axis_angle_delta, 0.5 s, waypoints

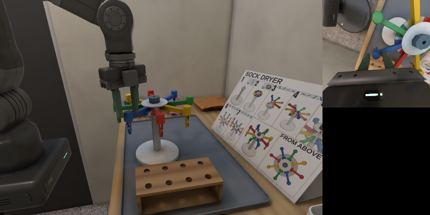R 432 -87 221, 0 0 -100, 87 50 0, 38. Base. Camera 461 -539 396, 13 92 -36, 99 -16 -4

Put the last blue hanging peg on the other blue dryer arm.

position: 2.0 2.1 8.7; gripper: 7.8
